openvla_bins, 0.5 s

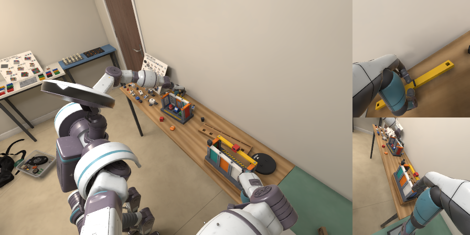R 260 304 695, 11 72 68, 13 -69 71, 119, tips 21 -14 152, 30 130 154, 6 130 154. L 42 -195 1752, 12 70 70, -78 51 -37, 6, tips 24 -38 132, 27 -74 135, 9 -54 88. Camera 1065, -11 -72 -68

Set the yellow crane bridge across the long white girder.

128 128 128 128 128 128 255 128 128 128 128 128 128 128 128 128 121 85 86 127 128 128 0 128 126 128 128 130 128 128 128 123
